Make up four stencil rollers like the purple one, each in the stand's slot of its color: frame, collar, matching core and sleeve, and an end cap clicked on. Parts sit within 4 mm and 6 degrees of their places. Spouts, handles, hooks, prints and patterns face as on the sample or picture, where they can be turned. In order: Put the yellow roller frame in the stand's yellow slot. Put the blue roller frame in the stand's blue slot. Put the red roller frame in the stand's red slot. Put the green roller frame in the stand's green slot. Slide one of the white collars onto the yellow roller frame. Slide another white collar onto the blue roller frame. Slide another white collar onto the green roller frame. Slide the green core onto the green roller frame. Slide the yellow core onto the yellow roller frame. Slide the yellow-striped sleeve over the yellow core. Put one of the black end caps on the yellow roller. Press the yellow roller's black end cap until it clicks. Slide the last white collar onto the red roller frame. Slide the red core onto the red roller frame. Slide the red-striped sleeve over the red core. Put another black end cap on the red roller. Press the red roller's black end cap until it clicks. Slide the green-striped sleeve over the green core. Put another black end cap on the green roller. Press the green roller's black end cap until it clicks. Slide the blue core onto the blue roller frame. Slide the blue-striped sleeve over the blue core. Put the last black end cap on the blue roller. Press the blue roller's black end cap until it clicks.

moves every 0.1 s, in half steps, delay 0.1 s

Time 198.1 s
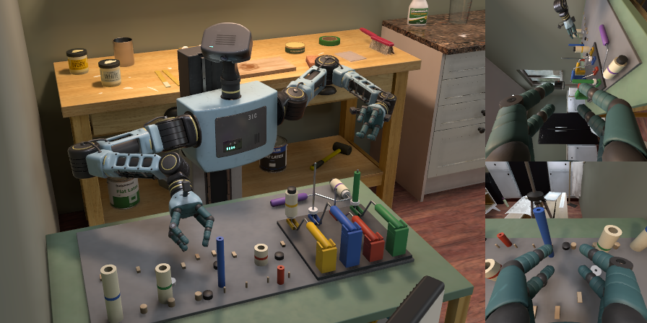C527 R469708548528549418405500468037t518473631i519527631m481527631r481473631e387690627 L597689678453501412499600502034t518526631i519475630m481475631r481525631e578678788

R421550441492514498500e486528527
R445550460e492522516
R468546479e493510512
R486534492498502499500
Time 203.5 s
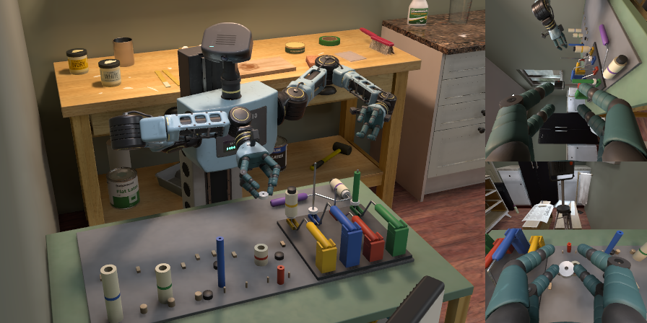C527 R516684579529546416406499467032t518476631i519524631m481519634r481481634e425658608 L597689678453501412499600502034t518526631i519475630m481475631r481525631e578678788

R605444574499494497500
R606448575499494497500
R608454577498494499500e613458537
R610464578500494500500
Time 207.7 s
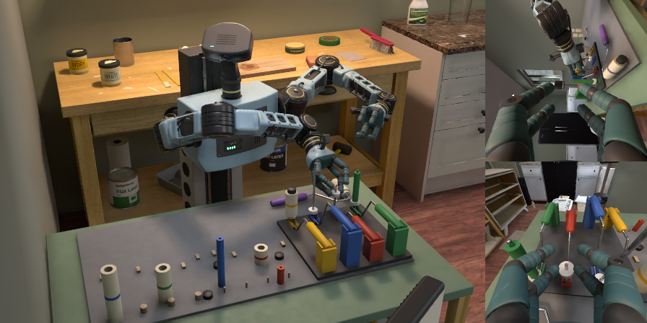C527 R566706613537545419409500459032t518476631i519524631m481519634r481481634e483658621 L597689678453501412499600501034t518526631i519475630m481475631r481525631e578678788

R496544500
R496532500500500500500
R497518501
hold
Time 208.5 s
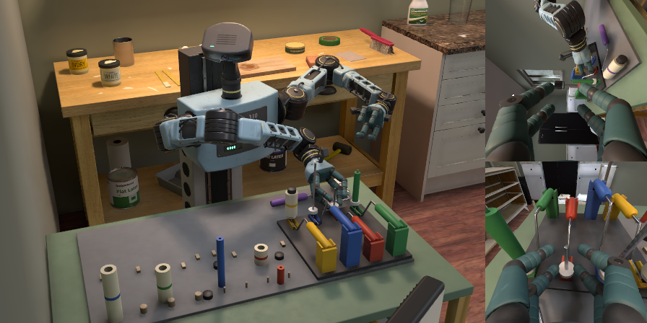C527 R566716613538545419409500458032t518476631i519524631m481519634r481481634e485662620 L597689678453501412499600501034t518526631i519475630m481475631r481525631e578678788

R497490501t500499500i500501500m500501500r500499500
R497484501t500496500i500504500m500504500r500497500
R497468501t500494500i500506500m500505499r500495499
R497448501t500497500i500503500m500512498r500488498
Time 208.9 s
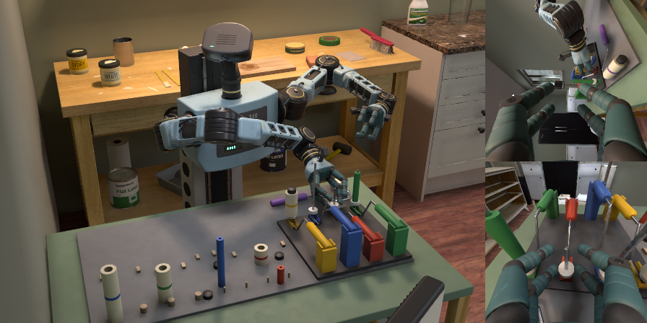C527 R566715613538545419409500458034t518475631i519525631m481521634r481480634e485662620 L597690678453501412499600501034t518526631i519475630m481475631r481525631e578678788

R497416501t500501500i500500499m500507498r500492498
R497388501t500502500i500499500m500503498r500496498
R497366501i500499500r500501499
R497356501m500498499r500502499
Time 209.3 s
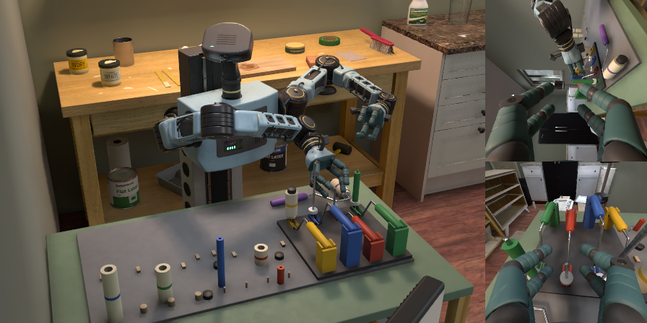C527 R566703613538545419409500458038t518473631i519527631m481529632r481471632e482657621 L597690678453501412499600501034t518526631i519475630m481475631r481525631e578678788

R494352494
R489358484500502500500
R471380455500506500500
R454410426500510500500
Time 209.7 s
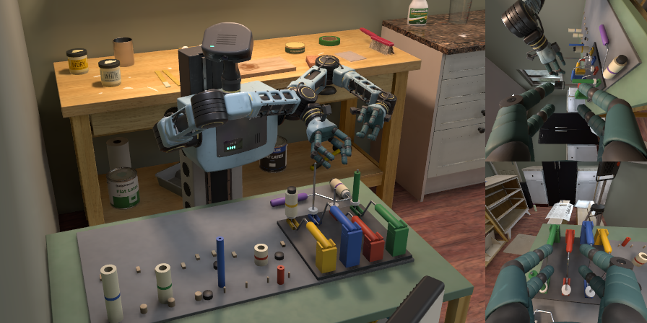C527 R566680612537545419409500458037t518473631i519527631m481527631r481473631e476649623 L597689678453501412499600501034t518526631i519475630m481475631r481525631e578678788

R440456398500514500500
R434498385498516499500e438506463
R432536384500518500500e441518458
R431558386500516500500e444526457
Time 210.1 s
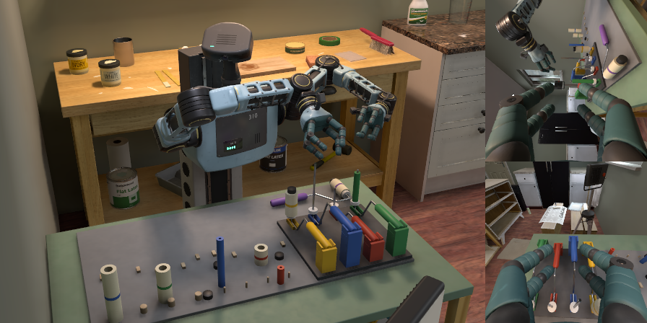C527 R557669598532546417407500464037t518473631i519527631m481527631r481473631e467647619 L597689678453501412499600501034t518526631i519475630m481475631r481525631e578678788

R432568387500516500500
R432570387500516500500
R432568387500516500500
R432566387502516501500
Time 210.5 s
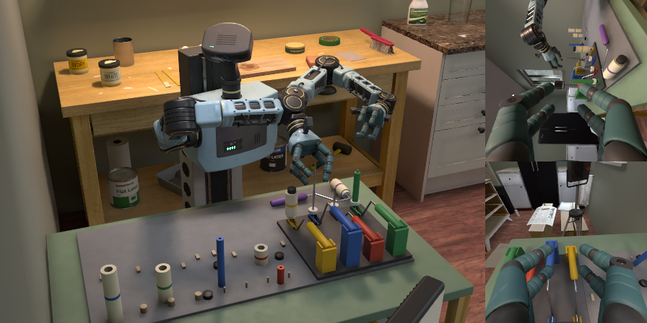C527 R547680579524546414404500473037t518473631i519527631m481527631r481473631e458652612 L597689678453501412499600501034t518526631i519475630m481475631r481525631e578678788

R431564386502516501500
R431564386500516500500
R431564389500516500500
R436562394500516500500
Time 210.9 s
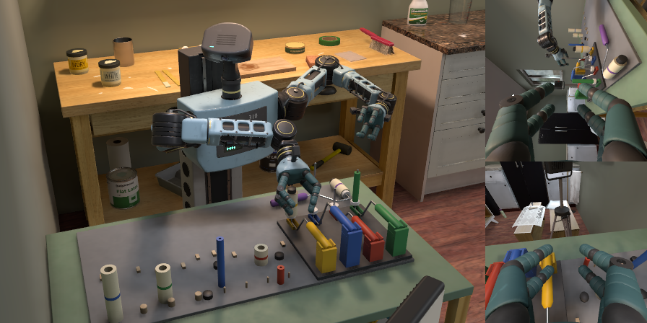C527 R536691559516547413402500482037t518473631i519527631m481527631r481473631e450658606 L597689678453501412499600501034t518526631i519475630m481475631r481525631e578678788

R443564405500514500500
R451568419500512500500e488532486
R464564443500508500500e495526490
R477556468
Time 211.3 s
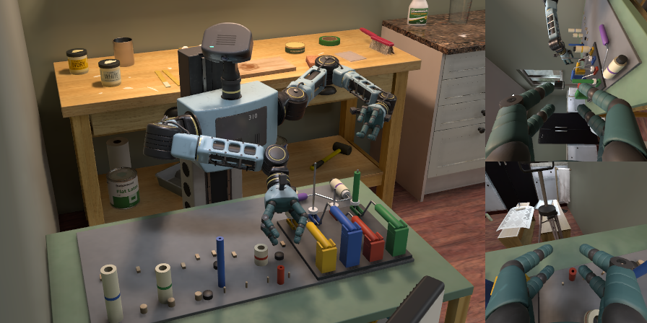C527 R526701543509547412401500490037t518473631i519527631m481527631r481473631e446665603 L597689678453501412499600501034t518526631i519475630m481475631r481525631e578678788

R489536487500502500500
hold
hold
R497500501
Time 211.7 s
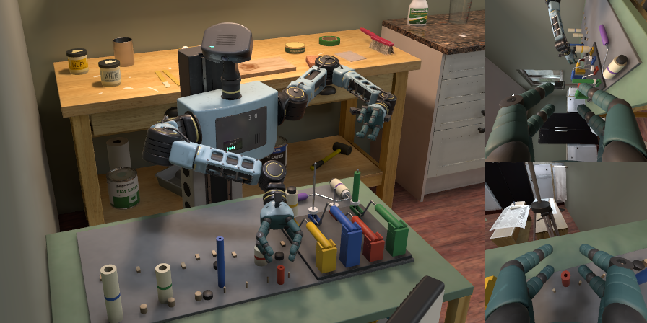C527 R524709538507547412400500492037t518473631i519527631m481527631r481473631e446667602 L597689678453501412499600501034t518526631i519475630m481475631r481525631e578678788

R497500501
hold
R497506501
R499516502
R500526500
R500530500
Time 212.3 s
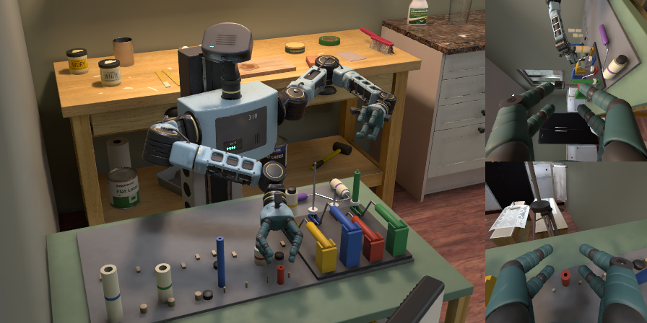C527 R523710538507547412400500492037t518473631i519527631m481527631r481473631e446668602 L597689678453501412499600501034t518526631i519475630m481475631r481525631e578678788

R498530499
R497528501
R497522501
hold
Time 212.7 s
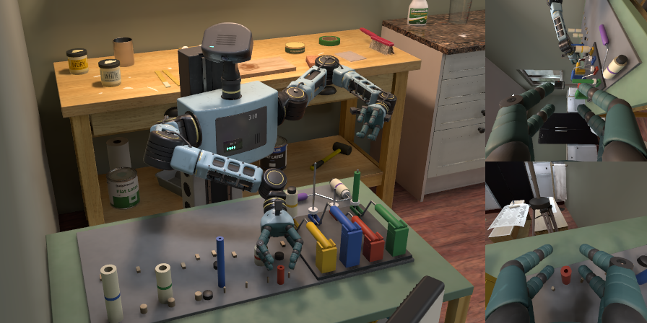C527 R524715538507547412400500492037t518473631i519527631m481527631r481473631e447670601 L597689678453501412499600501034t518526631i519475630m481475631r481525631e578678788

hold
hold
hold
Rt500507500i500493500m500493501r500507501
Rm500486496r500514496
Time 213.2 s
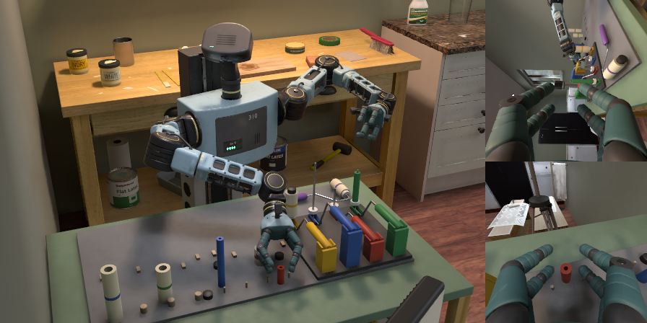C527 R524717538507547412400500492037t518474631i519527631m481527631r481473631e447671601 L597689678453501412499600501034t518526631i519475630m481475631r481525631e578678788

Rm500486496r500514496
Ri500497500m500486496r500514496
Rm500487495r500512495
Rm500487494r500513494
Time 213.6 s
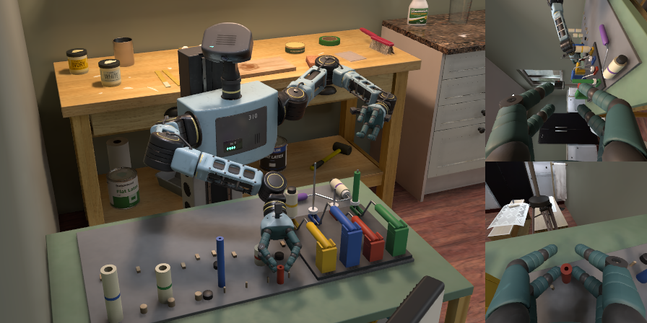C527 R524717538507547412400500492024t518480631i519520631m481515629r481485629e447671601 L597689678453501412499600501034t518526631i519475630m481475631r481525631e578678788

hold
Rm500488495
Rr500512495
hold
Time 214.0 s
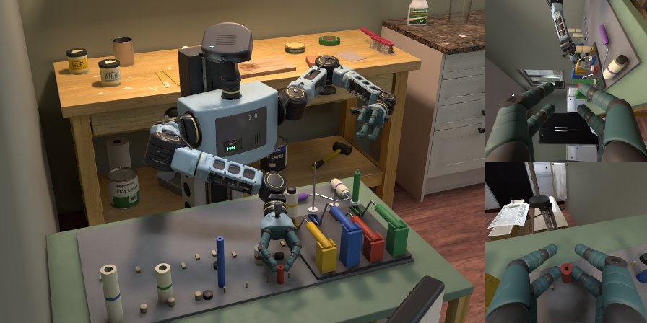C527 R524717538507547412400500492023t518480631i519520631m481514628r481486628e447671601 L597689678453501412499600501034t518526631i519475630m481475631r481525631e578678788

hold
R497480501
R498456503
R499422506
R503396514500498500500
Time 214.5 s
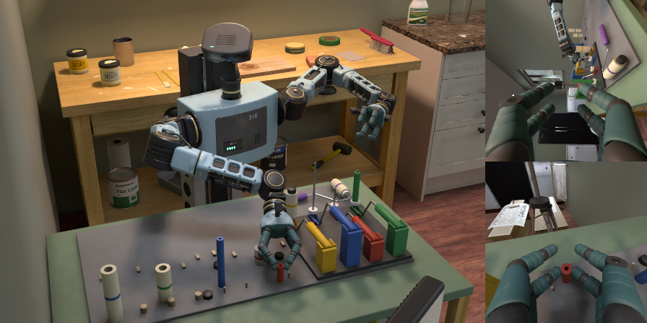C527 R524714538507547412400500492023t518480631i519520631m481514628r481486628e447670601 L597689678453501412499600501034t518526631i519475630m481475631r481525631e578678788

R518388536500494500500
R534394564500492500500
R548414592500488500500e520452521
R557430607500486500500
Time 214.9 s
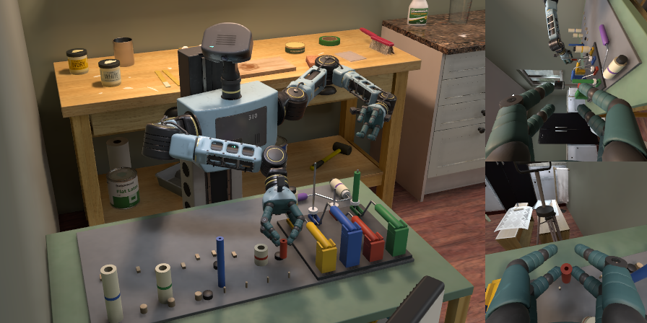C527 R526697543509547412401500490023t518480631i519520631m481514628r481486628e446663604 L597689678453501412499600501034t518526631i519475630m481475631r481525631e578678788

R562442614500484500500
R564450618500484500500
R563452620500484500500
R563452620500484500500
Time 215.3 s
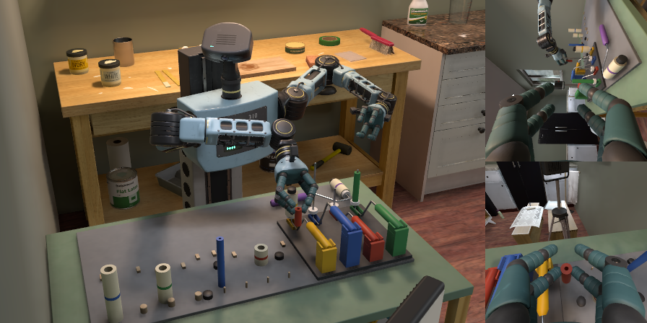C527 R537687561516547413402500481023t518480631i519520631m481514628r481486628e451656607 L597689678453501412499600501034t518526631i519475630m481475631r481525631e578678788

R563450620500484500500
R564450618500484500500
R564452618501484498500
R564454618501482498500e557468546
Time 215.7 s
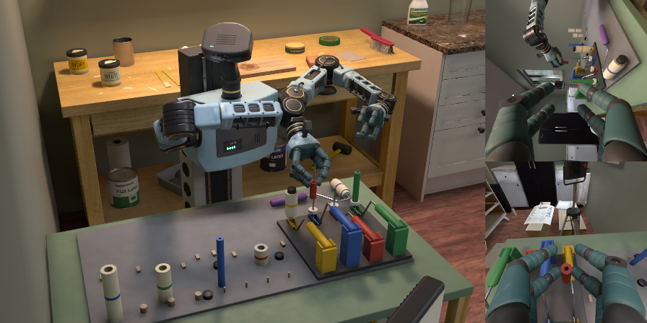C527 R548679581524547415404500473023t518480631i519520631m481514628r481486628e460651612 L597689678453501412499600501034t518526631i519475630m481475631r481525631e578678788

R563464620500482500500
R563480620500482500500
R556514606500486500500
R543546584500488500500
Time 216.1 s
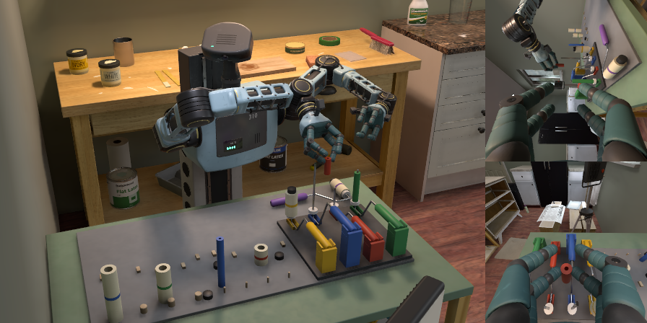C527 R559672601532547418407500463023t518480631i519520631m481514628r481486628e469647620 L597689678453501412499600501034t518526631i519475630m481475631r481525631e578678788

R526572553
R511582528
R503576511501498498500
R500562504
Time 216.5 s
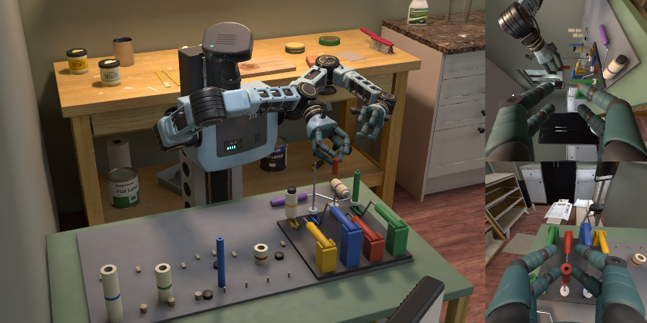C527 R565682612536547419409499459023t518480631i519520631m481514628r481486628e477649623 L597690678453501412499600501034t518526631i519475630m481475631r481525631e578678788

R498538503
hold
hold
R496500500
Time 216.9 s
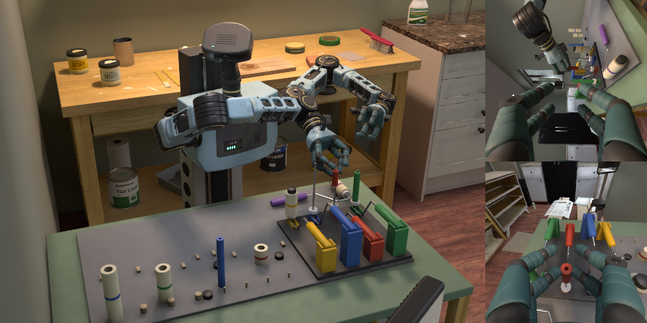C527 R566690612537547420409500458023t518480631i519520631m481514628r481486628e478651622 L597690678453501412499600501034t518526631i519475630m481475631r481525631e578678788

hold
hold
R498500499
R499504497
R499508497
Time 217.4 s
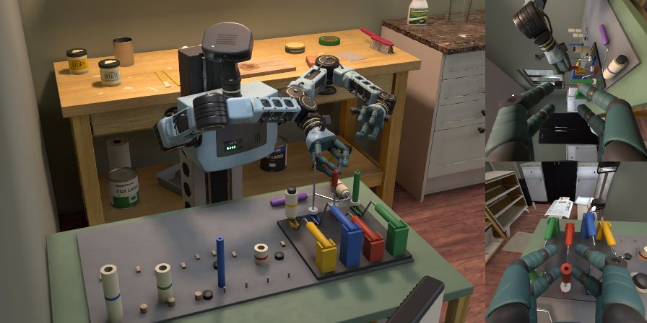C527 R566690612537547420409500458023t518480631i519520631m481514628r481486628e478652622 L597689678453501412499600501034t518526631i519475630m481475631r481525631e578678788

R499510497
R498510499
R497510501
R497510501
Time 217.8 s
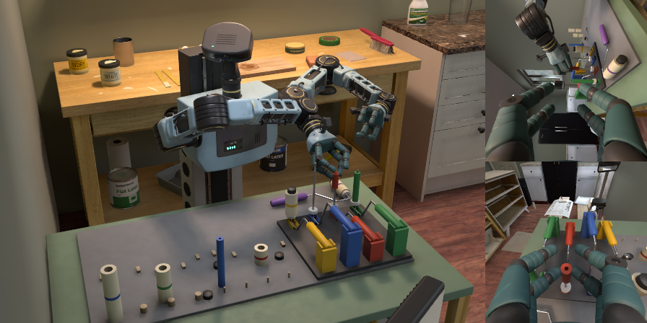C527 R566692612537547420409500458023t518480631i519520631m481514628r481486628e479652621 L597689678453501412499600501034t518526631i519475630m481475631r481525631e578678788

hold
hold
hold
hold
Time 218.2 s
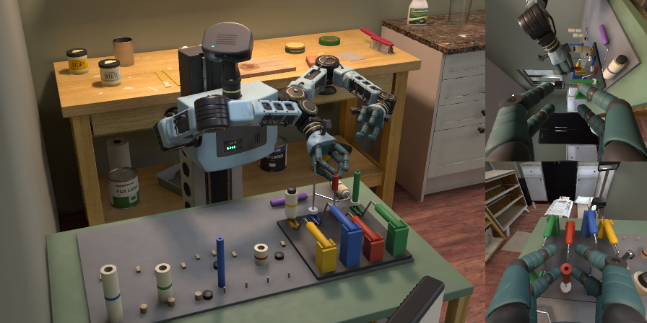C527 R566693612537547420409500458023t518480631i519520631m481514628r481486628e479653621 L597689678453501412499600501034t518526631i519475630m481475631r481525631e578678788

R497508501
R497520501
R497536501
R499548502
R499550502
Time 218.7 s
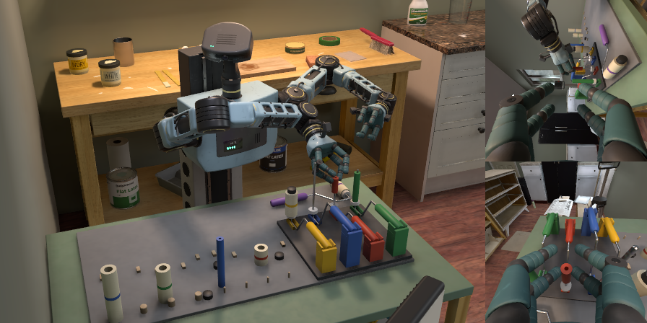C527 R566696612537547420409500458023t518480631i519520631m481514628r481486628e479654621 L597689678453501412499600501034t518526631i519475630m481475631r481525631e578678788

R499548502
R497536501
R497526501
R497514501
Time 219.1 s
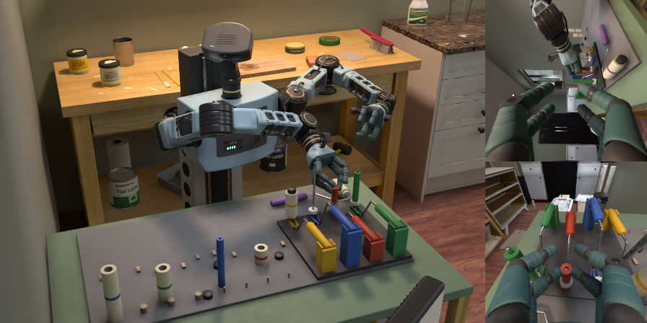C527 R566704612537547420409500458023t518480631i519520631m481514628r481486628e482657620 L597690678453501412499600501034t518526631i519475630m481475631r481525631e578678788

hold
R497502501
hold
hold
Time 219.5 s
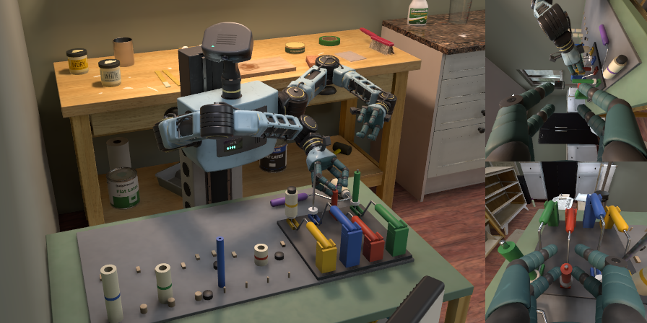C527 R566706612537547420409500458023t518480631i519520631m481514628r481486628e482658620 L597689678453501412499600501034t518526631i519475630m481475631r481525631e578678788

R497498501m500491497r500508497
R497496501m500498499r500502499
R497490501t500499500i500501500m500501500r500499500
R497484501t500496500i500504500m500503500r500497500
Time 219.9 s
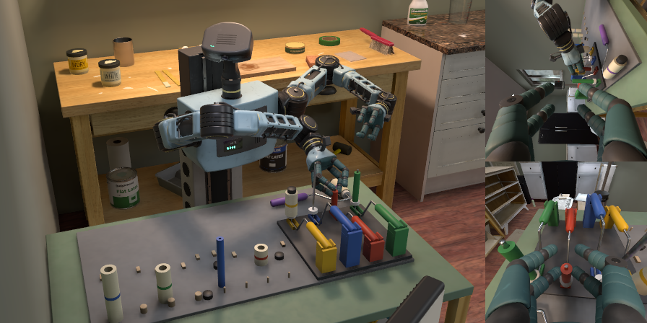C527 R566706612537547420409500458023t518480631i519520631m481515629r481486628e482658620 L597689678453501412499600501034t518526631i519475630m481475631r481525631e578678788

R497468501t500494500i500506500m500505500r500495500
R497452501t500490500i500510500m500514501r500486502
R497422501m500512502
R497394501m500510502r500490502
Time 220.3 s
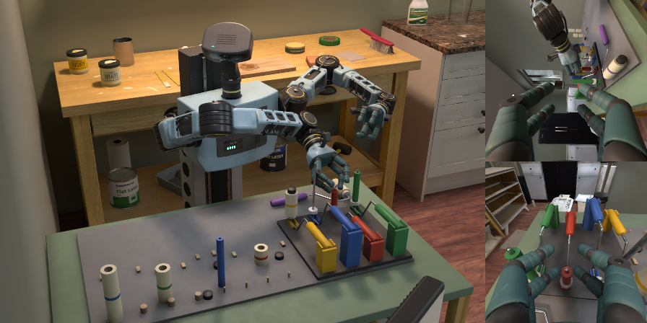C527 R566702612537547420409500458035t518474631i519525631m481520629r481480629e481656621 L597690678453501412499600501034t518526631i519475630m481475631r481525631e578678788

R497372501
R494362499
R480370483502498501500
R462390463505498503500m500501500r500499500
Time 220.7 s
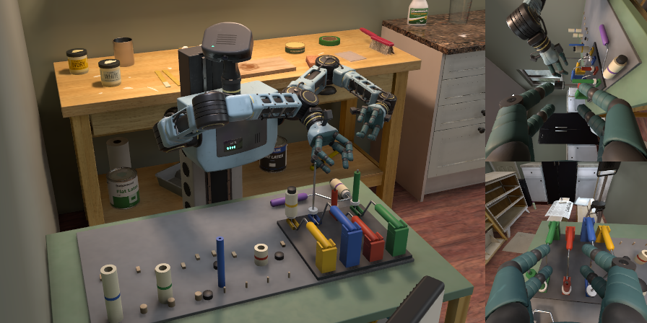C527 R566683612537547420409500458045t518469631i519531631m481530631r481470631e477650623 L597689678453501412499600501034t518526631i519475630m481475631r481525631e578678788

R437436439509496505500
R418484418512496507500
R407522407514496508500
R404542403516496508500
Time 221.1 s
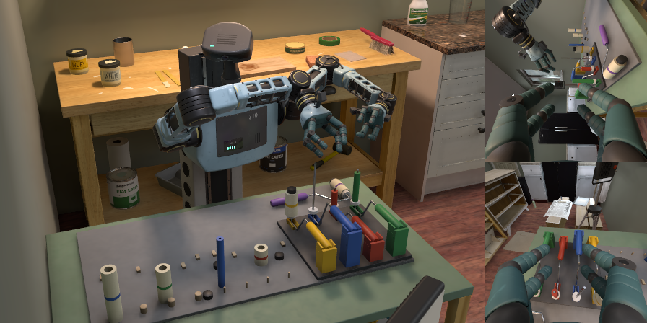C527 R558670604537552423410499457045t518469631i519531631m481530631r481470631e466647618 L597689678453501412499600501034t518526631i519475630m481475631r481525631e578678788

R405554406516496508500
R407558407515498509500e398540460
R407562409514498508500
R409564410514498508500
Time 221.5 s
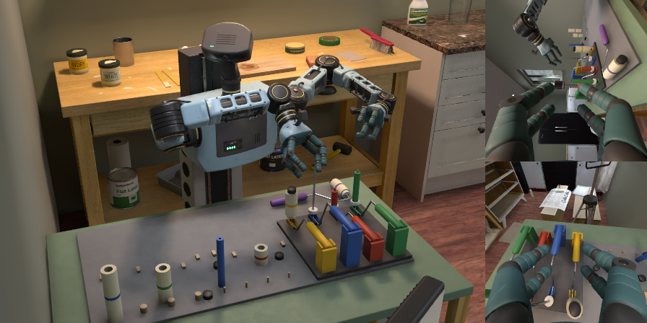C527 R543678588536560429411499454045t518469631i519531631m481531631r481470631e449653609 L597690678453501412499600501034t518526631i519475630m481475631r481525631e578678788

R409568410516496508500
R411570411516496508500
R413572415514496508500
R418572418512498507500
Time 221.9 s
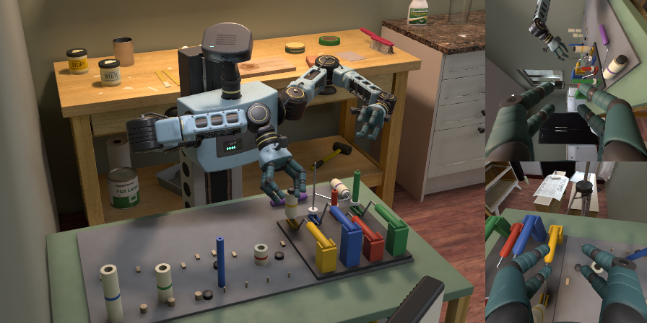C527 R528690573535567435412500452045t518469631i519531631m481531631r481470631e433662605 L597689678453501412499600501034t518526631i519475630m481475631r481525631e578678788

R427574428510498506500
R438572440510498506500
R456566460
R474554477e483516501
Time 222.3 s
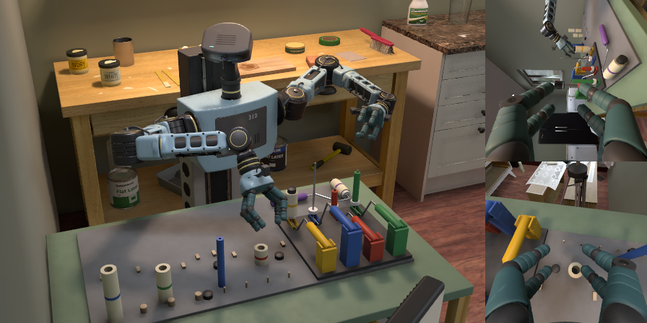C527 R516702560534573440413499451045t518469631i519531631m481531631r481470631e422670604 L597689678453501412499600501034t518526631i519475630m481475631r481525631e578678788

R489536491
hold
hold
hold
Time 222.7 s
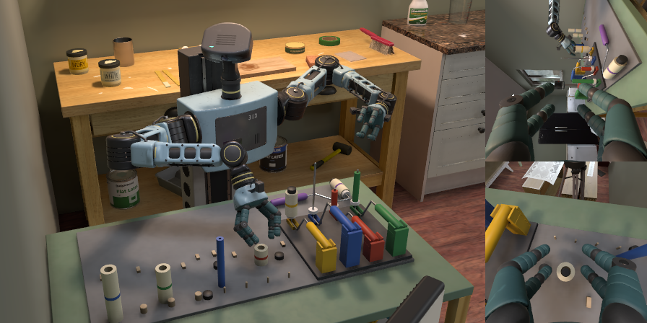C527 R513709557533574441413499450045t518469631i519531631m481531631r481470631e420672605 L597689678453501412499600502034t518526631i519475630m481475631r481525631e578678788

hold
R498510503501500498500
R498522503
R498530503
R499532502
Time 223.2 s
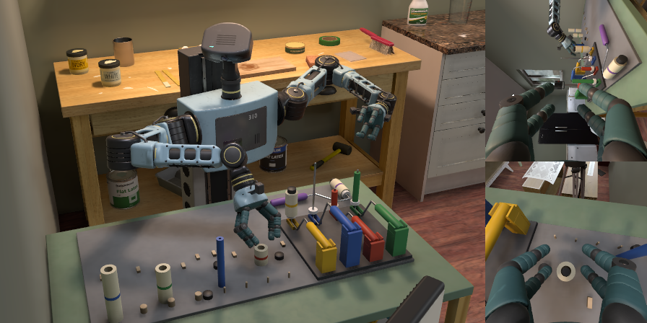C527 R513711557533574442413500450045t518469631i519531631m481531631r481470631e420673605 L597689678453501412499600501034t518526631i519475630m481475631r481525631e578678788

R499530502
R499526502
R497516501
R497508501
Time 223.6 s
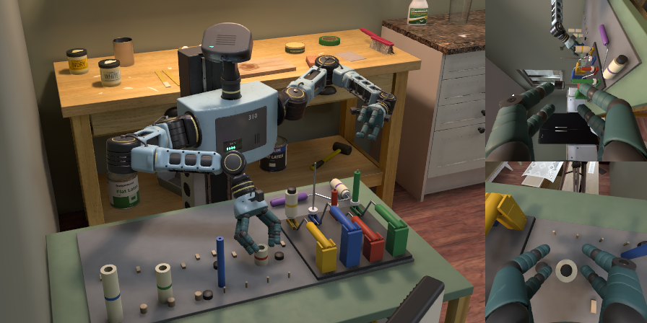C527 R513716558533574442413500450045t518469631i519531631m481531631r481470631e420674604 L597689678453501412499600502034t518526631i519475630m481475631r481525631e578678788

hold
hold
hold
Rt500502500i500498500m500492500r500508500
Rm500489501r500511501
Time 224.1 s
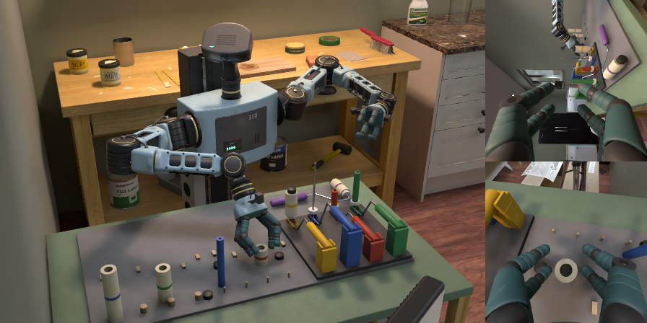C527 R513717558533574442413500450045t518469631i519531631m481531631r481470631e420675604 L597689678453501412499600501034t518526631i519475630m481475631r481525631e578678788

Rm500482496r500518496
Rm500482495r500518495
Rm500482494r500518494
Rm500482494r500518494
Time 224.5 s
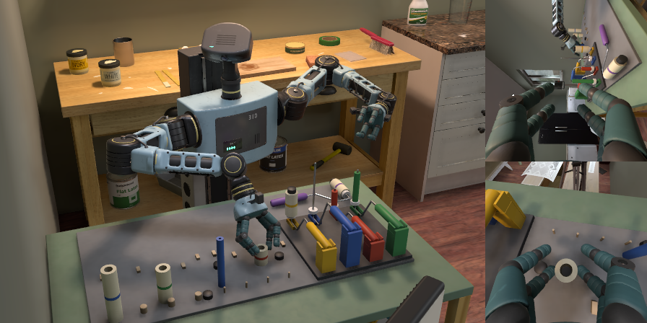C527 R513717557533574442413500450042t518471631i519529631m481523631r481477631e420675604 L597689678453501412499600501034t518526631i519475630m481475631r481525631e578678788

hold
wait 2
R499482502
R499460502
R502426504
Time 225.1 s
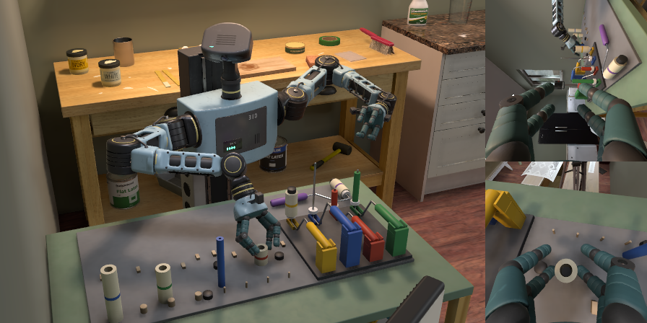C527 R513717557533574442413500450042t518471631i519529631m481522631r481477631e420675604 L597689678453501412499600501034t518526631i519475630m481475631r481525631e578678788

R507400509
R522386525
R538384542500498500500e542446504
R556392559e557438506
